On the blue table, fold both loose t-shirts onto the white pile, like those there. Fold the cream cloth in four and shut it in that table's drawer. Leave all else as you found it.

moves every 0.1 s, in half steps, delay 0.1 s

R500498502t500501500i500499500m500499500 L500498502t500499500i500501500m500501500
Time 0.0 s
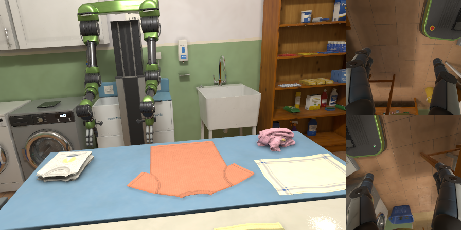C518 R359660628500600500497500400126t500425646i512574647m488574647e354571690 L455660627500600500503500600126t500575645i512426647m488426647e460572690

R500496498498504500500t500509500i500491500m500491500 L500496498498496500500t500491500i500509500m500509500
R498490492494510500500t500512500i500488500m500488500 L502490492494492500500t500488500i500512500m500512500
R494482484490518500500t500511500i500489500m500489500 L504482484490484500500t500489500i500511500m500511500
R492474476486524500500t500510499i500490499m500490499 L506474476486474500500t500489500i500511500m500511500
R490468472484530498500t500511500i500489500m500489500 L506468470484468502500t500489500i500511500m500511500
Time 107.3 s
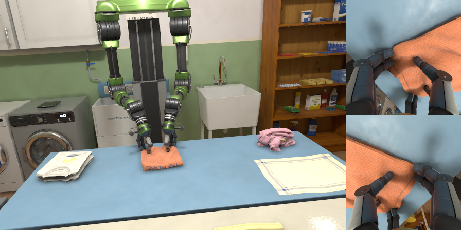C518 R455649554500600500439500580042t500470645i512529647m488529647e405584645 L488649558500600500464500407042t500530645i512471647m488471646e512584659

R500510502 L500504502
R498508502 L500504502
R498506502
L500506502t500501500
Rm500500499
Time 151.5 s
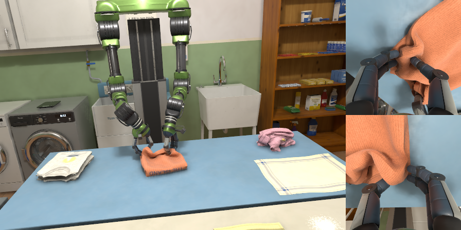C518 R454644539500600500401500485026t500477645i512521646m488519647e412579619 L490644540500600500455500411036t500528645i512476646m488474647e510582641

hold
Rt500501500m500499500 Lt500499500m500501500
Rm500499500
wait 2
R499498508500502500500 L500498510
R497498516 L501498518
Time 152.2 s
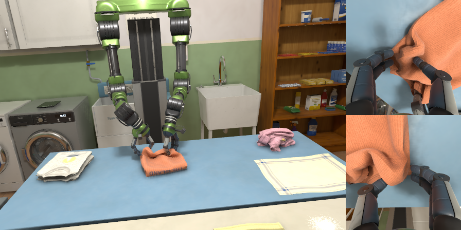C518 R453644540500600500401500485030t500476645i512523647m488523646e412580620 L490644540500600500455500411040t500529645i512471646m488472646e510582642

R496498526498504500500 L501498533
R495498534498506500500 L501498543
R494500539 L500498549
R493500541500506500500 L502498551
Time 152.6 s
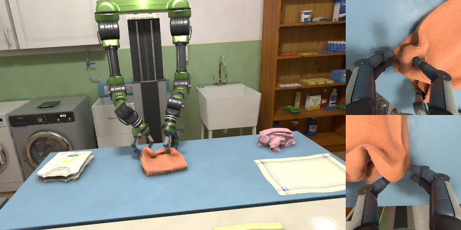C518 R453644544500600500401500488030t500476645i512523647m488523646e410581625 L490644546500600500455500411040t500529645i512471646m488472646e511583647

R491500543500508500500 L502498551
R491498545500510500500 L502498551
R490498547500512500500 L501498553
R488496549500514500500 L501496553
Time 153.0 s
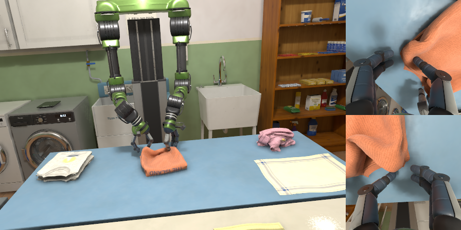C518 R451644551500600500400500493030t500476645i512523647m488523646e408583632 L490644554500600500455499411040t500529645i512471646m488472646e512584655

R488494549500516500500 L501494553
R484492548500520500500 L502494549
R482490538500526500500 L502490537
R480488525500530500500 L504486523
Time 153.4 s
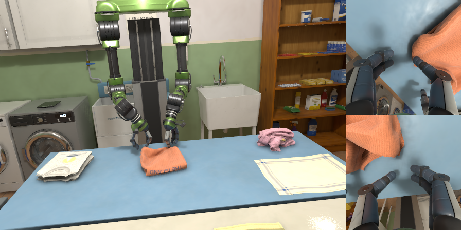C518 R449643558500600500400500503030t500476645i512523647m488523646e406584641 L491643561500600499455499411040t500529646i512471646m488472646e513584662

R480482513500536500500 L508482511
R479478505500538500500 L512478504
R480472501500538500500 L516472501
R480466497498538500500 L520466501
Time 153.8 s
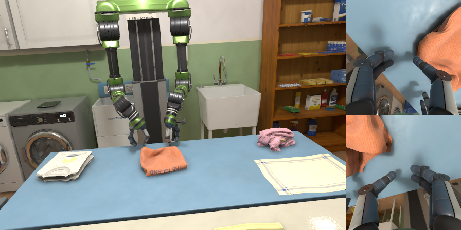C518 R446640559500600500403500523030t500476645i512523647m488523646e404584646 L492640562500600500455500411040t500529646i512471646m488472646e513584664

R480462497498536500500 L526462500
R481460495500536500500 L528460501
R481458491500532500500 L529458499
R482458489500532500500 L529458499
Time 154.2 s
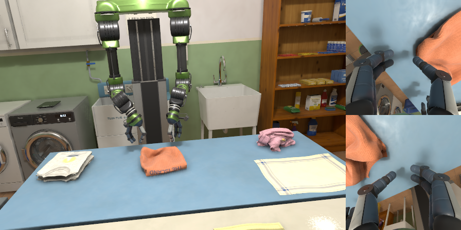C518 R443634558500600500409500542030t500476645i512523647m488523646e403584649 L496634562500600500455499411040t500529646i512471646m488472646e513584664

R482458485500528500500 L529458497
R484460485500526500500 L529460497
R486464486500522500500 L525462498
R488468488500520500500 L520468499
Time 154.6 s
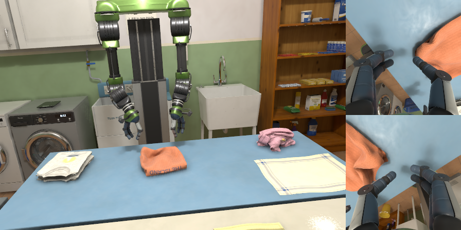C518 R440628556500600500416500555030t500476645i512523647m488523646e403584648 L501628561500600500455499411040t500529646i512471646m488472646e513584663

R491474490500514500500 L516476501
R493480493500510500500 L512482500
hold
hold
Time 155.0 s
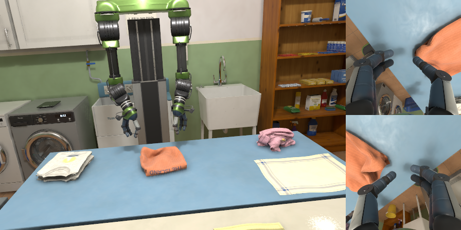C518 R439624554501600500420501561030t500476645i512523647m488523646e404584647 L503624561500600500455500411040t500529646i512471646m488472646e513584662

hold
hold
R505500495500504500500t500491500i500509500m500509500 L497498493500498500500t500509500i500492500m500491500
R512500488500506500500t500483500i500517500m500517500 L490500486500496502500t500512500i500488500m500488500
R522500477500512498500t500484500 L482504475502494502500t500511500
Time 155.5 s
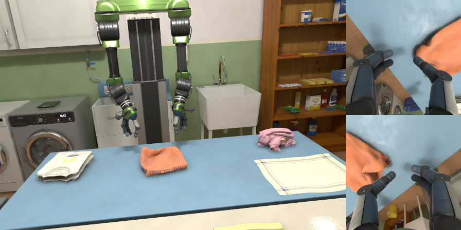C518 R439624553501600500422500562044t500469646i512530647m488529647e404584646 L503624560500600500456500410052t500535646i512466646m488466647e513584661

R528502468500514498500i500511500m500511500 L477508466501494504500
R532504465501518496500 L474510459499492504500
R534506463501518496500 L473512457499492504500
R536510463499520496500 L473514457499490504500
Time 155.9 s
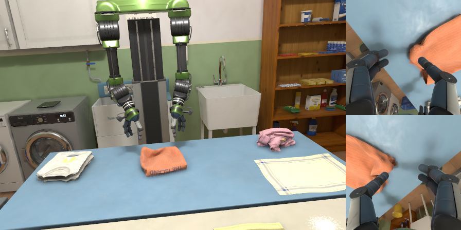C518 R444625547502600501427501569064t500459645i512540647m488540647e406584641 L499626554498600500459499409064t500541646i512460646m488460646e513584655

R536512463499522496500 L472518459499490504500
R536516465499524496500 L472520461499490504500
R534518465501524494500 L474524463499490506500
R533522469501526494500 L475528466499488506500
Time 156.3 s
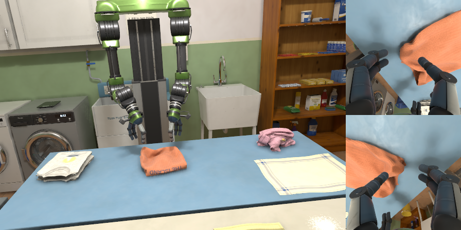C518 R450628541504600500437502577064t500459645i512540647m488540647e408583636 L495629547495600500464499407064t500541646i512460646m488460646e512583649

R531526469501526494500 L477532468499488506500
R530532475501522496500 L476534472499490504500
R528536478498516498500 L479536478499492504500
R523544483498510498500 L484538485500494502500
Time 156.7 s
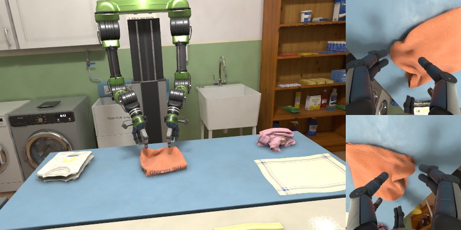C518 R455633537507600501447503585064t500459645i512540647m488540647e410583632 L491635542493600500470498405064t500541646i512460646m488460646e511582645

R516546488 L487540490
R511550494500504500500 L493542495500496500500
R504550499500502500500 L496542497
R502546500 L498538502
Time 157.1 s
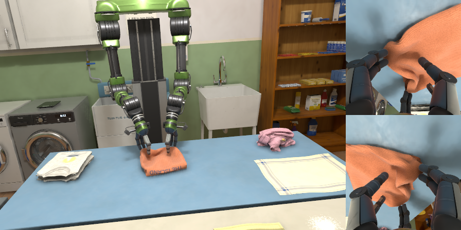C518 R457641535507600500449503586064t500459645i512540647m488540647e411582630 L489642540492600500472498404064t500541646i512460646m488460646e510582643

R500540502 L500532502
R500530502 L500524502
R500522502 L500518502
hold
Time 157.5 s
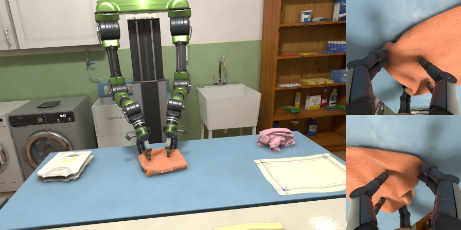C518 R457646535507600500449503586064t500459645i512540647m488540647e411582629 L489646540492600500472498404064t500541646i512460646m488460646e510582643

hold
Lm500499500
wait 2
R500502502 L500502502
R500506502 L500504502
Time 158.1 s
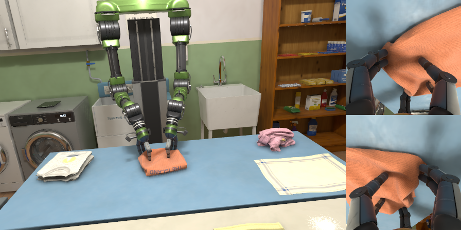C518 R457647535507600500449504586064t500459645i512540647m488540647e411582629 L489647540492600500472498404064t500541646i512460646m488460646e510582643

R500508502 L500504502m500499501
R502510502 L500504502i500500501
R502510502 L500504502
R502510502 L500504502
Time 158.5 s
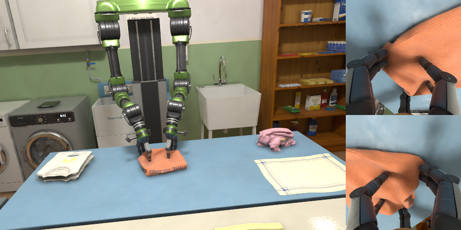C518 R457649535507600500449503586064t500459645i512540647m488540647e411582629 L489648540492600500472498404065t500541646i512459647m488459647e510582642

R500512502 L500504502
R500510502 L498506502
R500508502 Lm500501500
hold
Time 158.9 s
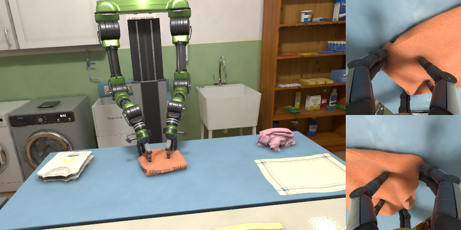C518 R457649535507600501449503586065t500459645i512541646m488540646e412582628 L489648540492600500472498404065t500541646i512460647m488459647e510582642

R500506502 L500506502
Rt500499500 Lt500501500
Li500500499
L500504502
hold
Ri500499500
hold
Ri500498501 L500504502i500500501
R499508504 L500506502
hold
Lm500500499
L500506502
hold
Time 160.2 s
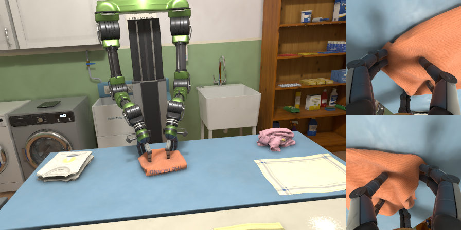C518 R457649535507600501449503586065t500458645i512541647m488541646e412582628 L489648540492600500472498404065t500542645i512459646m488459646e510582642

hold
Rt500504500i500495500m500496500 Lt500496500i500504500m500505501
Rt500505500m500495500 L500506502t500495500i500505500
Rt500505500 Lm500505501
Rt500505500i500495500m500495500 Lt500495500i500505500m500505501
Rt500505500i500495500m500495500 L500508502t500495500i500505500m500505500
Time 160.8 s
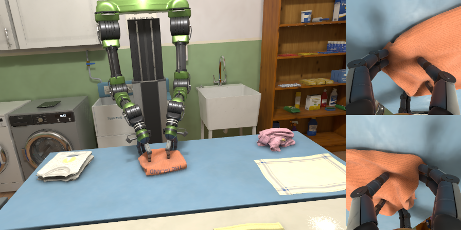C518 R457649535507600501449503586059t500462645i512539646m488538646e412582628 L489648540492600501472498404059t500538646i512462646m488462646e510582642

Rt500505500 Lt500495500
R500508502t500505500i500495500m500495500 L500506502t500495500i500505500m500505500
Rt500505500 Lt500495500
Rt500505500i500495501m500496501 Lt500495500i500504501m500504501
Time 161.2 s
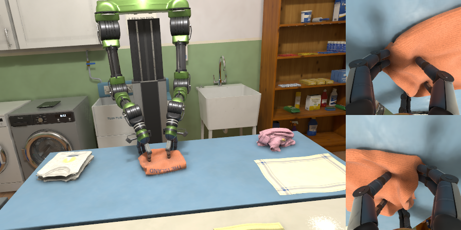C518 R457649535507600501449503586051t500467646i512536646m488535646e412582628 L489648541492600501472498404051t500533646i512465646m488465646e510582642

R500508502t500505500m500496501 L500508502t500495500i500504501m500504501
Rt500505500i500496501m500496501 Lt500494500i500504501m500505501
Rt500505500i500495500m500495500 Lt500494500i500505500m500505500
Rt500505500i500495500m500495500 L500506500t500494500i500505500m500505500
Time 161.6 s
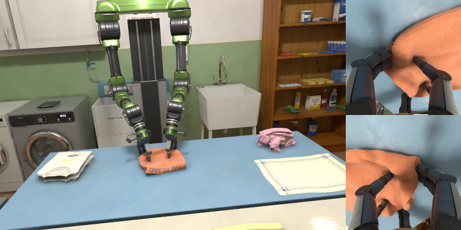C518 R457649535507600501449503586045t500471646i512534647m488532647e412582628 L489648541492600501472498404043t500528646i512468647m488468647e510582642

Rt500506500i500495500m500495500 Lt500494500i500505500m500505500
Rt500506500i500495500m500495500 Lt500494499i500505500m500505500
Rt500506499m500495500 L500508502t500494499i500505500m500505500
Rt500506499i500495500m500495500 Lt500494499i500505500m500505500
